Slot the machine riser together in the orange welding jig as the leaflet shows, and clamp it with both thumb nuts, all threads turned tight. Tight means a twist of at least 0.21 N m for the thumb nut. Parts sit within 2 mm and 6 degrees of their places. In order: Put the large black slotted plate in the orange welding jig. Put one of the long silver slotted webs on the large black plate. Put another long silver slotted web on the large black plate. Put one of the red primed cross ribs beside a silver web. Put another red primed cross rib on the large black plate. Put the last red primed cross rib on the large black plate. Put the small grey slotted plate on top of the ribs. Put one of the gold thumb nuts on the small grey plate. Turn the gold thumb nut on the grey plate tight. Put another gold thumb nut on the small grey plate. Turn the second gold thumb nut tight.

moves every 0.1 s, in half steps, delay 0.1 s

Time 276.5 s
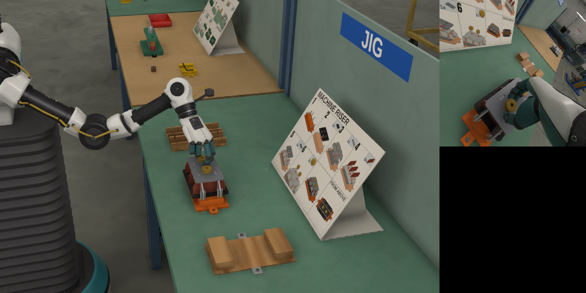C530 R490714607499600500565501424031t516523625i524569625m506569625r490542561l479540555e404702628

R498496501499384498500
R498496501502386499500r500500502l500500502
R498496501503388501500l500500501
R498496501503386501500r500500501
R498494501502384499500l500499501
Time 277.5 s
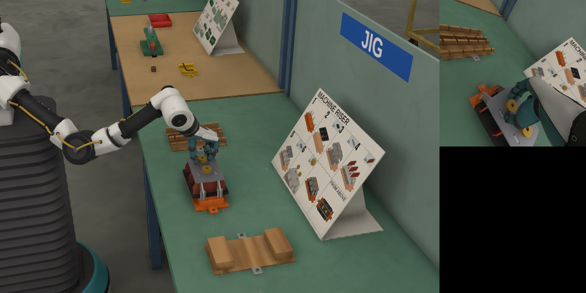C530 R490714607500600500576501565031t515524625i524570625m506570625r490540566l479540559e401698598

hold
hold
R498496501
R500496500
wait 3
Rt500506500i500495500m500496500
hold
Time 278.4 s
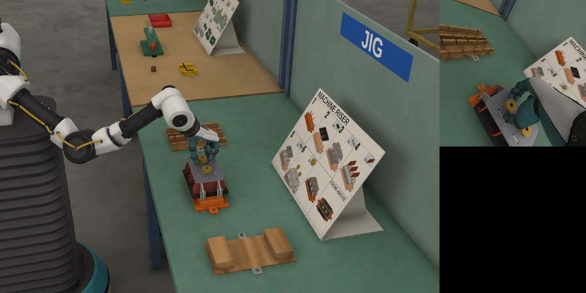C530 R491714607499600500577501564031t515524625i524570625m506570625r490540566l479540560e402698598

Rt500506500i500495500m500496500
Rt500500499i500499500m500495501
Rt500506498i499497499m500498499
Rt502520494i498490497m500493497r500500498l500500498
Rt503528491i498487496m500490495r500500497
R498496501l501500497
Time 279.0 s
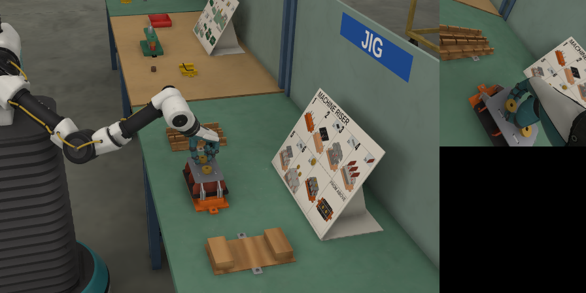C530 R491714607499600500577501564022t515528624i523565625m506565625r490540565l479540559e402698598

Ri498487496m499489496r500500497
Rt502526491i498486496r500500497l501501498
R499496503500508500500t503530488i498485495m499488494l500500498
R498496501500526500500t503533486i498483494m500487494r500500497l500500498
R498496501500542500500t504535485m500486494l500500498
R498496501499548498500i497483494m500486494r500501497l500501498
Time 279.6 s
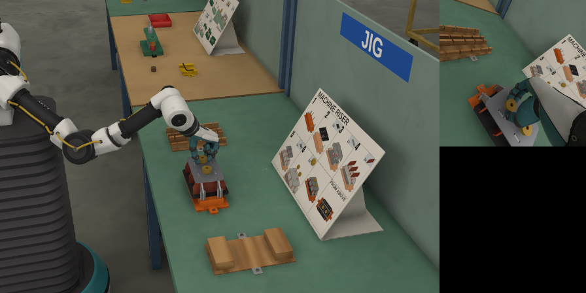C530 R490714607499600500583501555020t513529624i525565625m506565625r490540560l479540555e400700598

R500496500499550498500t507534485m499485493l500501498
R500496500500552500500t509534485m499484493r500501498l500501498
R499496498500544500500
R501496497497526499500t513534486r500501499l500501498
Rt515534485r500501499
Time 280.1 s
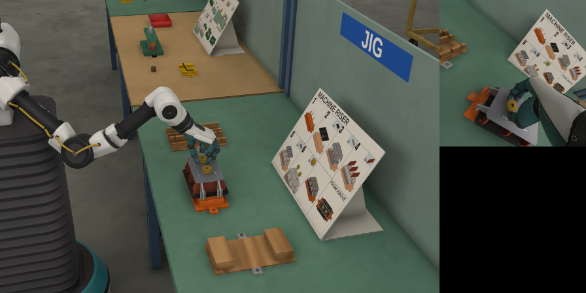C530 R490714608500600501598500520019t507530624i525563625m506565625r490541557l478541552e398705603

hold
Rt516535485r499501499
R499496498500504500500
R499496498500516500500t517535485
R499496498500530500500
